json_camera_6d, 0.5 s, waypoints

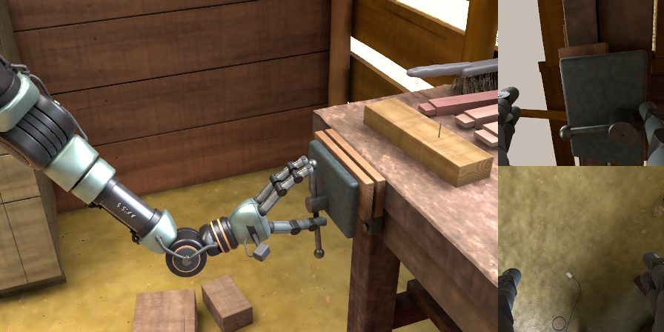R -177 391 167, 4 86 51, 55 -44 70, 126, tips 0 -75 146, 12 74 147, -12 74 147. L 106 53 998, 92 -40 4, 27 68 68, 126, tips 0 74 146, 12 -74 147, -12 -74 147. Camera 1257, -4 -86 -51
{"right": {"position": [-0.177, 0.391, 0.167], "rotation": [-0.832, -0.257, 0.492, 0.554, -0.443, 0.705], "gripper": 0.126, "thumb": [0.000, -0.075, 0.146], "index": [0.012, 0.074, 0.147], "middle": [-0.012, 0.074, 0.147]}, "left": {"position": [0.106, 0.053, 0.998], "rotation": [0.301, 0.611, -0.732, 0.267, 0.683, 0.680], "gripper": 0.126, "thumb": [0.000, 0.074, 0.146], "index": [0.012, -0.074, 0.147], "middle": [-0.012, -0.074, 0.147]}}

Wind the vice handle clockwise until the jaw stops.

{"right": {"position": [-0.178, 0.390, 0.167], "rotation": [-0.832, -0.255, 0.493, 0.553, -0.443, 0.705], "gripper": 0.126, "thumb": [0.000, -0.075, 0.146], "index": [0.012, 0.074, 0.147], "middle": [-0.012, 0.074, 0.147]}, "left": {"position": [0.091, 0.014, 1.030], "rotation": [0.307, 0.616, -0.726, 0.260, 0.679, 0.686], "gripper": 0.125, "thumb": [0.000, 0.077, 0.144], "index": [0.012, -0.074, 0.147], "middle": [-0.012, -0.074, 0.147]}}
